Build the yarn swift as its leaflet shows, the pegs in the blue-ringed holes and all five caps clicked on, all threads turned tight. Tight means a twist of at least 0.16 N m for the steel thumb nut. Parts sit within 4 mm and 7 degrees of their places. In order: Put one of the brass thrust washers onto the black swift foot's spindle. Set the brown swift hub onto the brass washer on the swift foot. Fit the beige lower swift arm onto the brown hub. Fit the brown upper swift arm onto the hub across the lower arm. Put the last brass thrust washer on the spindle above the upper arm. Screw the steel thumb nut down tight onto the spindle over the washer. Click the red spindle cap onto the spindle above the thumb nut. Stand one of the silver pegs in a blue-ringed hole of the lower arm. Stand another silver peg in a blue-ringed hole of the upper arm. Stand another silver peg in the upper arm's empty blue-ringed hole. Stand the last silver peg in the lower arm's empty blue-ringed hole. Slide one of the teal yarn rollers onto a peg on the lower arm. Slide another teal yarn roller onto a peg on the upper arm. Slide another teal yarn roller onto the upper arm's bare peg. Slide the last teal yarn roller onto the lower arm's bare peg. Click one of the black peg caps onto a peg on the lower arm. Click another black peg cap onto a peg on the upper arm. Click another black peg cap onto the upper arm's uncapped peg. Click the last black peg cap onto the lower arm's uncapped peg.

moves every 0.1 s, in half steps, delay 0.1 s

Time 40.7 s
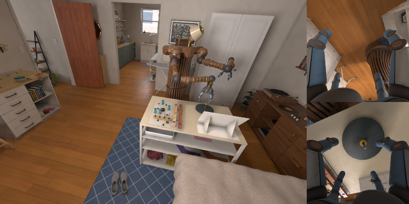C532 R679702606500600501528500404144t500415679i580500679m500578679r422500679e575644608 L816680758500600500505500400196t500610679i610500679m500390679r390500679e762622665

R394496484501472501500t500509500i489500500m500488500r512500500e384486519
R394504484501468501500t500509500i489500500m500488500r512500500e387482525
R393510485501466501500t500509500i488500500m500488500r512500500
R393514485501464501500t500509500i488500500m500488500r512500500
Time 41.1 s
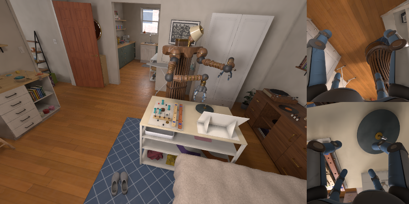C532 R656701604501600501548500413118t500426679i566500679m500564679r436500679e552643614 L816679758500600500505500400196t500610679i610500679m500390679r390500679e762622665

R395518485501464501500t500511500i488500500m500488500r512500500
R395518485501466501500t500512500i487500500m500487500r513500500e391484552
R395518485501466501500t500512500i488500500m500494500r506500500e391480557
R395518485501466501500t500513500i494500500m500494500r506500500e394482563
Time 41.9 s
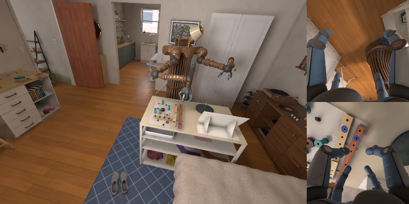C532 R609707599500600500586500450071t500452679i543500678m500542678r457500678e514641636 L816679758500600500505500400196t500610679i610500679m500390679r390500679e762622665

R410516485500470500500t500509498i493500498m500493498r507500498e420478579
R414516487500472500500t500499502i508500503m500508503r492500503
R411518487501474501500i507500502r493500502
R410518485501478501500
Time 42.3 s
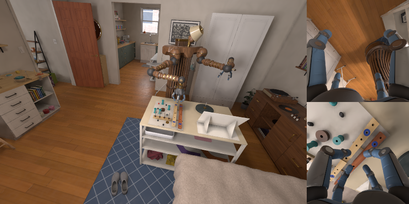C532 R589711597500600500596500471063t500457678i540500678m500540678r460500678e502639649 L816679758500600500505500400196t500610679i610500679m500390679r390500679e762623665

R414518487499480501500t500499500
R417518490499482501500e442478583
R412522488500488500500
R407526485500494500500
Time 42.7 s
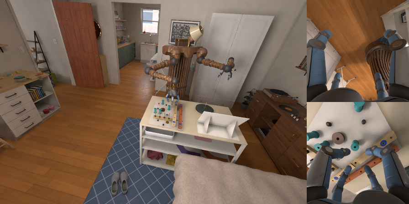C532 R569714594500600500599500486069t500455679i544500679m500544679r456500679e494638660 L816679758500600500505500400196t500610679i610500679m500390679r390500679e762623665

R412530485
R424532488
R443538491e469496565
R463542494
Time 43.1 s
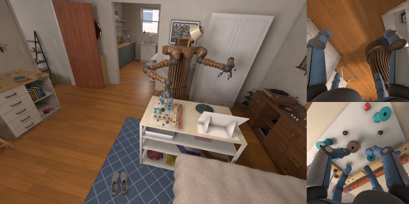C532 R551721592501600501599499487069t500455679i544500679m500544679r456500679e490640669 L816679758500600500505500400196t500610679i610500679m500390679r390500679e762623665

R484540496
R497536497
R501526496
R501518499
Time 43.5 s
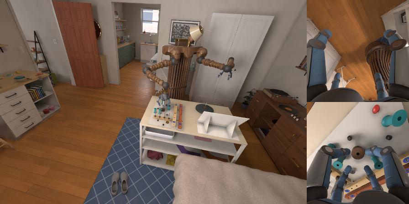C532 R547728592500600501599500487069t500455679i544500679m500544679r456500679e490644670 L816679758500600500505500400196t500610679i610500679m500390679r390500679e762623665

R501510499
R500506497
R501504496
hold
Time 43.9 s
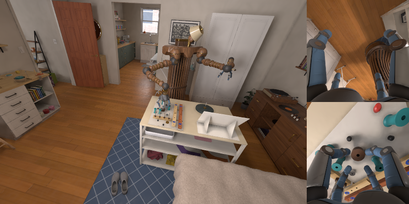C532 R547730592500600500599500487069t500455679i544500679m500544679r456500679e490644670 L816679758500600500505500400196t500610679i610500679m500390679r390500679e762623665

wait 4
R501502499
hold
hold
hold
R501512499
R503524500
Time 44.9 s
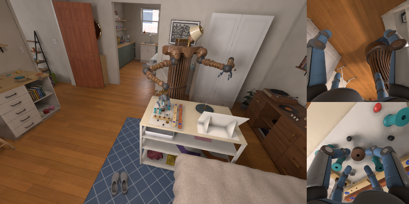C532 R547730592500600500599500487069t500455679i544500679m500544679r456500679e490645670 L816679758500600500505500400196t500610679i610500679m500390679r390500679e762623665

R504534499
R503538497
R501536499
R501528499
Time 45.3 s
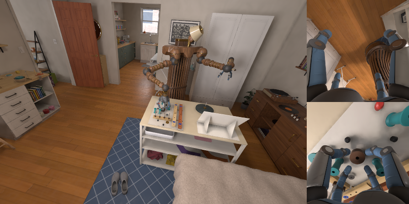C532 R548737592500600501599500487070t500455679i544500679m500544679r456500679e492649670 L816679758500600500505500400196t500610679i610500679m500390679r390500679e762623665

R503522497
R500518497
R500514497
R500510497e480486534
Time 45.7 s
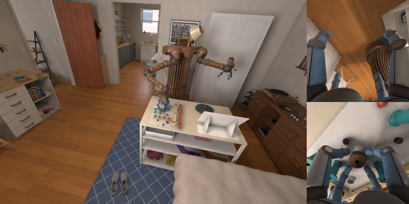C532 R548741592500600500599500487070t500455679i544500679m500544679r456500679e492651670 L816679758500600500505500400196t500610679i610500679m500390679r390500679e762623665

hold
hold
hold
Rt500505500i495500500m500495500r504500500
hold
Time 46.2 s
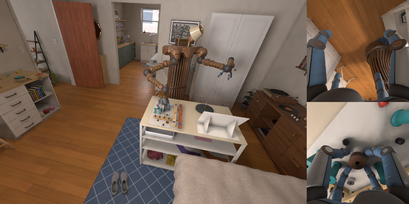C532 R548742592500600500599500487069t500455679i544500679m500544679r456500679e492651670 L816679758500600500505500400196t500610679i610500679m500390679r390500679e762623665

Rt500505500i495500500m500494500r504500500
Rt500505500i495500500m500494500r505500500
Rt500505500i495500500m500494500
Rt500505500i495500500m500494500r505500500
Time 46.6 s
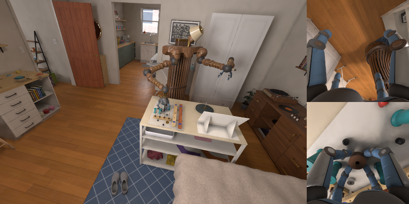C532 R548742592500600500599500487055t500463679i538500679m500537679r461500679e492651670 L816679758500600500505500400196t500610679i610500679m500390679r390500679e762623665

Rt500505500i495500500m500494500r505500500
Rt500499500i495500500m500499499r501500500
Rt500504498i495500498m500493497r505500498
Rt500512495i484500493m500481492r516500493
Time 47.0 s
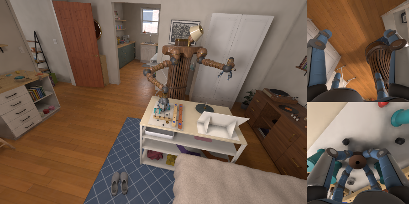C532 R548742592500600500599500487051t500464679i534500680m500535680r463500679e492650670 L816679758500600500505500400196t500610679i610500679m500390679r390500679e762623665

Rt500520491i475500487m500472486r526500487
Rt500521490i472500485m500470484r529500485
Rr528499486
Rm498471485
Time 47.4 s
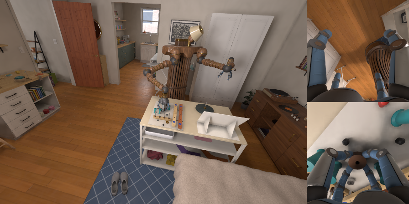C532 R548742592500600500599500487047t500466679i532499678m501532679r466501678e492651670 L816679758500600500505500400196t500610679i610500679m500390679r390500679e762623665

Ri473501485r527499487
hold
hold
R500486497
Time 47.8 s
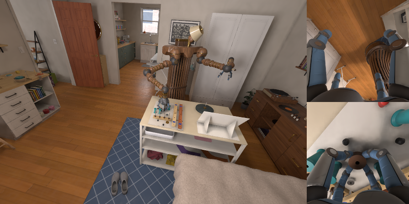C532 R548742592500600500599500487047t500466678i532500678m501532679r466500678e492651670 L816679758500600500505500400196t500610679i610500679m500390679r390500679e762623665

R503466497
R504444499
R511428500
R530416499e476444521
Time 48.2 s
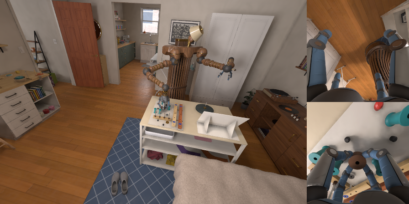C532 R549730593500600500599500487047t500466678i532500678m501532679r466500678e490645670 L816679758500600500505500400196t500610679i610500679m500390679r390500679e762623665

R551416500r527498486e483444508
R572428502
R585442503
R595454505
